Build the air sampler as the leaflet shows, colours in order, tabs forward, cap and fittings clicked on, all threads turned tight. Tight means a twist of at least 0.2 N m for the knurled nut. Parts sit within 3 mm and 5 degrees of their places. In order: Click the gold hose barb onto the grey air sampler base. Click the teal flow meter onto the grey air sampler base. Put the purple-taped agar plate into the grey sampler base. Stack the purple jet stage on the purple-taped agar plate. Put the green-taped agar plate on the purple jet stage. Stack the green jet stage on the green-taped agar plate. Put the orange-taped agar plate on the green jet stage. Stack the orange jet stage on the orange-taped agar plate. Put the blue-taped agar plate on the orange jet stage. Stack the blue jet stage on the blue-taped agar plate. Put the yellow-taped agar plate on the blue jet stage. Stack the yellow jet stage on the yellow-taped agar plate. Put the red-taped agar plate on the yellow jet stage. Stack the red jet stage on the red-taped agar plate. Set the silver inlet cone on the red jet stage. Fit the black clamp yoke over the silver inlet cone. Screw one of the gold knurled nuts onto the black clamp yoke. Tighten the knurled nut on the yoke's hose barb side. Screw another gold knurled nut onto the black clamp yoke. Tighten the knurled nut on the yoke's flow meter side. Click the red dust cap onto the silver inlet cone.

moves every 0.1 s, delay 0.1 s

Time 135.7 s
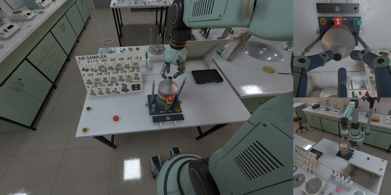C556 R529592348500600500409500541036t500474647i523513647m478513647e546506265 E488556

B488532500
B487534500
B486534500
B487533500
B488531500
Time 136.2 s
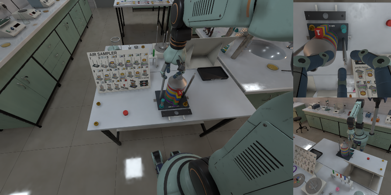C556 R529592348500600500409500541036t500474647i523513647m478513647e546506265 E488556

B489527501
B491522501
B493517500
B496511500
hold
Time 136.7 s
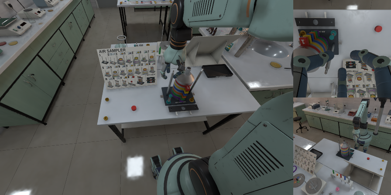C556 R529592348500600500409500541036t500474647i523513647m478513647e546506266 E488556

hold
hold
hold
hold
hold
